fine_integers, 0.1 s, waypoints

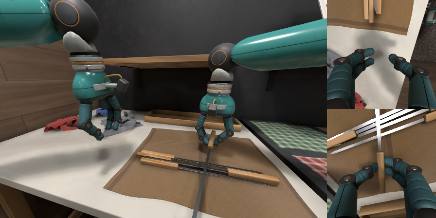R 529 -57 56, 0 0 -100, 28 96 0, 9, tips 0 -14 145, 12 12 147, -12 12 147. L 420 232 113, 10 -1 -100, -100 0 -10, 29, tips 0 23 146, 12 -22 147, -12 -22 147. Base. Head 13 17. Camera 199 21 249, 93 22 -29, 23 -97 0
52860,-5745,5574,4389,31081,-8,855,0,-1389,14535,1151,1170,14682,-1152,1182,14683,41971,23150,11302,-21690,21802,-1097,2857,0,2331,14564,1152,-2224,14667,-1152,-2248,14668,0,0,0,2307,2923

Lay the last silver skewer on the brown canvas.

51290,-7922,5593,10831,29430,-16,0,0,154,13787,1152,-45,14113,-1152,-114,14122,42019,23093,11326,-21641,21746,-1079,2861,0,2278,14559,1152,-2257,14660,-1151,-2260,14662,35,-12,0,2307,2923
